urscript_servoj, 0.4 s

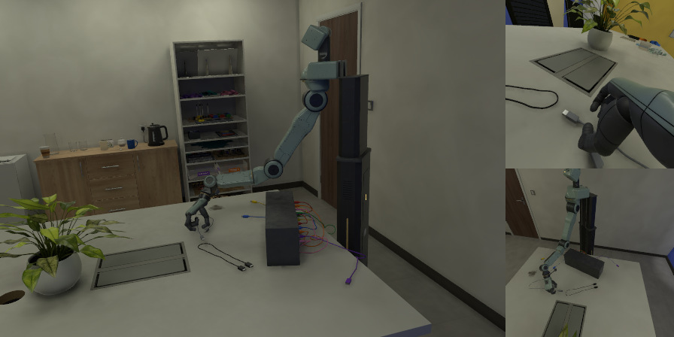R joints -25 27 58 38 -63 -33, 571 399 780, -30 22 -93, 57 82 1, 16, tips 22 32 129, 23 81 130, 8 52 89, -13 48 80. Torso joints 682. Base. Camera -530 1866 1574, 45 -85 -26, -89 -45 -5
servoj([-0.4435, 0.4780, 1.0049, 0.6675, -1.1060, -0.5823])
rq_move(220)
set_thumb([0.022, 0.032, 0.129])
set_index([0.023, 0.081, 0.130])
set_middle([0.008, 0.052, 0.089])
set_ring([-0.013, 0.048, 0.080])
set_torso([0.682])
set_base([0.000, 0.000, 0.0000])

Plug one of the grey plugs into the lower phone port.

servoj([-0.4660, 0.4826, 0.9828, 0.6810, -1.1093, -0.6180])
rq_move(219)
set_thumb([0.022, 0.031, 0.129])
set_index([0.023, 0.081, 0.131])
set_ring([-0.014, 0.048, 0.080])
set_base([0.000, 0.000, 0.0004])
